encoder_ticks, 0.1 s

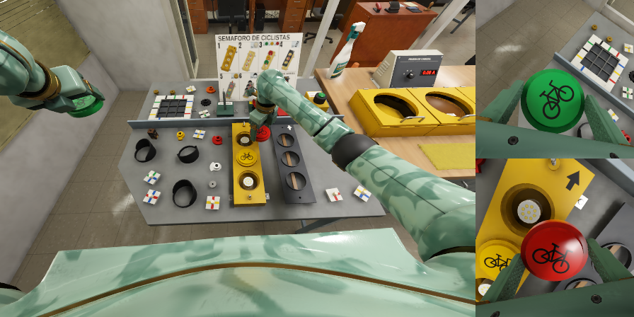R joints 57 14 -50 71 90 -125 -140, 534 -123 103, 0 1 -100, 69 -72 0, 83. L joints 72 72 -59 125 88 -112 -71, 479 384 318, 58 28 -77, 43 -90 0, 81. Torso joints 426. Base. Camera 108 -4 589, 53 -3 -85, -6 -100 0
2692,2202,1475,2855,3074,623,459,83,2864,2862,1380,3472,3051,776,1240,81,426,0,0,2048

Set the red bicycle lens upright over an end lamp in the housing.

2696,2160,1469,2800,3031,666,428,73,2864,2862,1380,3471,3051,778,1238,72,426,0,0,2048
